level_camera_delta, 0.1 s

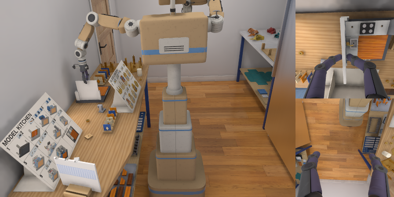R 294 560 2001, 0 100 0, -100 0 7, 126, tips 0 -74 146, 0 74 147. L -540 773 1721, 0 100 -2, 6 2 100, 9, tips 0 12 146, 0 -14 146. Base. Camera 959, -3 49 87, 100 7 0

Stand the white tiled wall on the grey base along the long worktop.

Ri500500500 L500489500500500500502t500501500i500501500 B500500500
